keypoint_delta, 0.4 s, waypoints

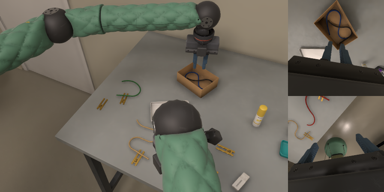R 34 573 259, 0 100 0, 46 0 -89, 110. L 171 634 722, 0 100 1, 98 0 -20, 22. Camera 759, -5 74 67, 100 6 0

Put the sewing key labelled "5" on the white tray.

R499500501501500499501499499 L352493475504500494496500503
